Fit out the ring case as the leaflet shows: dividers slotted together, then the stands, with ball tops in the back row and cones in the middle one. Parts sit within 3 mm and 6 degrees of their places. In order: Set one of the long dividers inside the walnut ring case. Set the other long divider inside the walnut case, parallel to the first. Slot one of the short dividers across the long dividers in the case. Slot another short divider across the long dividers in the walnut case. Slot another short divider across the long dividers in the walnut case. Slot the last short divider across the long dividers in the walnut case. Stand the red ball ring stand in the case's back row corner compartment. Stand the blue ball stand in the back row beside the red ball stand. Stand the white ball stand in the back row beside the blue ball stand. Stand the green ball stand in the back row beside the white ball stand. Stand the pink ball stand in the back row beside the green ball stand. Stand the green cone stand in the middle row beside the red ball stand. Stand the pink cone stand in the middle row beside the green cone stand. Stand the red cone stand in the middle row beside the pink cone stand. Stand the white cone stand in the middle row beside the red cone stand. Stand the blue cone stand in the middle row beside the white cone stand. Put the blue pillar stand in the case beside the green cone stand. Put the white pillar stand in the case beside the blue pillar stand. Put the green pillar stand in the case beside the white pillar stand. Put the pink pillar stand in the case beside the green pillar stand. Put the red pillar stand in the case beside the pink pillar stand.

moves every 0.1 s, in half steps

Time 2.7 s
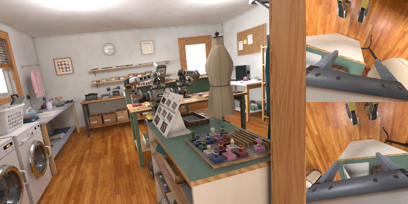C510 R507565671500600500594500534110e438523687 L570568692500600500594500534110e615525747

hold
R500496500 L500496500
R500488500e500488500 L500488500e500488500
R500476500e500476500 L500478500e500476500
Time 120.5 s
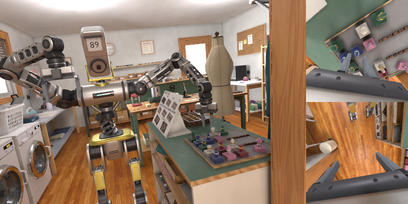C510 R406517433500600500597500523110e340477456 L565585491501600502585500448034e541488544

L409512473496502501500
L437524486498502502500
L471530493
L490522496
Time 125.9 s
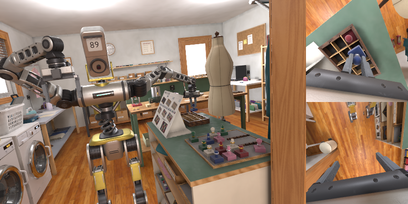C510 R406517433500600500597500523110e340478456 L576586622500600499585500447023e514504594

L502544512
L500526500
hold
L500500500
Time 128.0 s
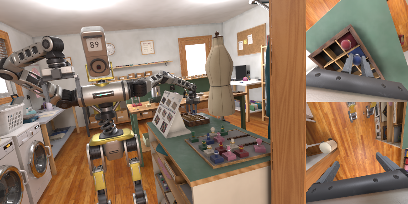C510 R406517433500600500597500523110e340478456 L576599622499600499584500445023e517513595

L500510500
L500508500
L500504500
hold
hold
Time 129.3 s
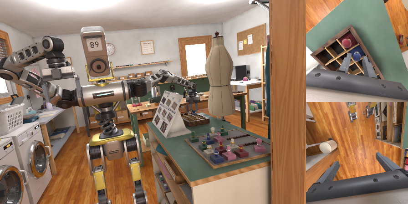C510 R406517433500600500597500523110e340478456 L576594621500600499584500445034e516510594

L502440439500492500500e483438493
L502466413498486500500
L504488397498480500500
L505496393500476500500
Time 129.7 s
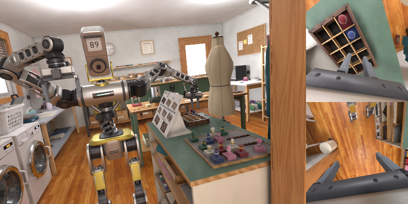C510 R406517433500600500597500523110e340477456 L577585603500600499589500454034e514496591

L503500391500476500500
L503500391498476500500
L503500393498476500500e522472463
L503500393500476500500e525476459
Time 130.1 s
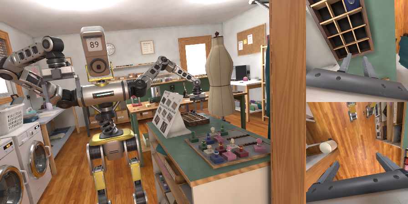C510 R406517433500600500597500523110e340478456 L577585579500600499596499472034e519487582

L503500393500476500500
L503500393500474500500
L503500393498474502500
L503500393498476502500
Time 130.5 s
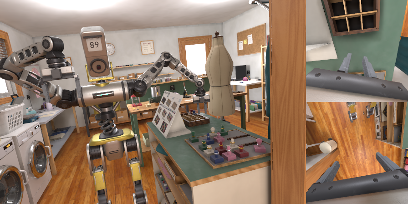C510 R406517433500600500597500523110e340478456 L578585555500600500600500491034e525482570

L505500393500476500500e530494450
L503500393500476500500
L503500395500476500500
L501502393498476500500
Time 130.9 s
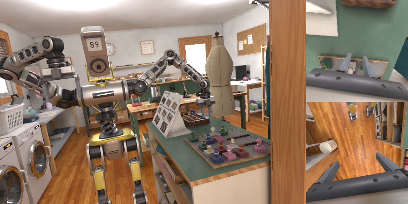C510 R406517433500600500597500523110e340477456 L578585532500600501600500509034e532481558

L503504395498480500500
L504508399500484500500
L503518419500490500500e526526462
L501528456e521528481
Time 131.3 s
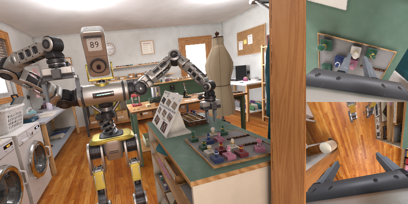C510 R406518432500600500597500523110e340478456 L578587510500600501598500521034e538485546

L501526484
L501512496
L500502498
hold
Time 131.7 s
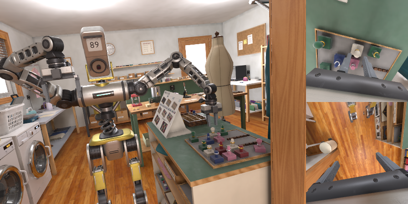C510 R406517433500600500597500523110e340478456 L579591508500600500598500521034e540487545

hold
hold
L500512500500502500500
L500526500500504500500
L500536500
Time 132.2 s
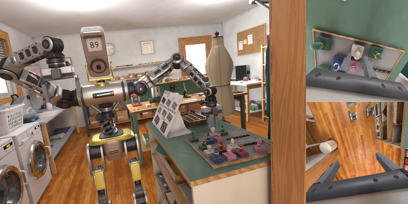C510 R406517433500600500597500523110e340478456 L578594508500600500598500520034e541489545

L500540500500502500500
L500532502
L500520500
L500510500
